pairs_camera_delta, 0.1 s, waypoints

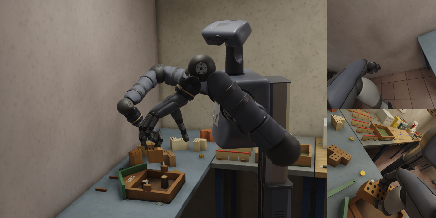R -56 168 1938, 4 97 23, 99 -7 12, 25, tips 16 26 124, 24 66 125, 7 66 125, -10 43 56, -22 42 51. L 4 82 1201, 4 97 24, 100 -5 5, 96, tips 15 12 123, 21 -106 124, 4 -106 125, -13 -107 122, -28 -104 102. Base. Camera 797, -4 -97 -24

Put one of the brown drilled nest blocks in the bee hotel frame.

R: position x=-13 y=+13 z=-52 rotation rx=-1.1 ry=-20.2 rz=-5.0 grip=-14 thumb thumb_x=+2 thumb_y=+24 thumb_z=-7 index index_x=-2 index_y=-11 index_z=-4 middle middle_x=-1 middle_y=-12 middle_z=-5 ring ring_x=+0 ring_y=+0 ring_z=+0 little little_x=+1 little_y=-1 little_z=+1 | L: position x=+1 y=+0 z=-1 rotation rx=+0.1 ry=+0.0 rz=+0.0 | base forward=+0 left=+0 turn_left=+0.0
